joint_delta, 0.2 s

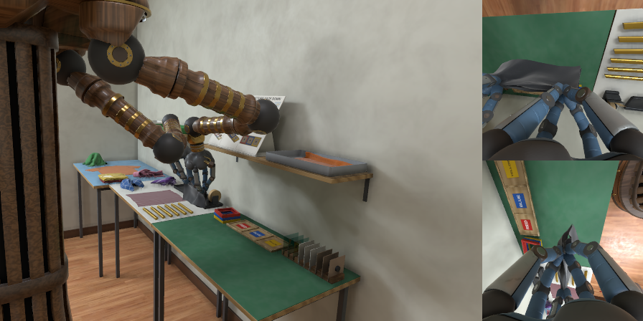R joints 15 74 -102 105 57 -80 -32, 592 119 248, 24 7 -97, -60 79 -9, 2, tips 0 -8 179, 17 3 179, 2 13 181, -11 0 179. L joints -51 55 95 118 -39 -107 -113, 610 289 249, 21 -19 -96, -59 76 -28, 0, tips 0 8 181, 11 0 184, -6 -10 184, -17 -1 173. Torso joints 461. Base. Camera -209 -1042 627, 65 74 -17, 76 -65 5

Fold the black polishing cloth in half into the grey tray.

R537516498551498485509498t500525483i465497476m498462471r535501473 L462527507534483502502500t500481489i469500483m506531483r506501497 B500500500
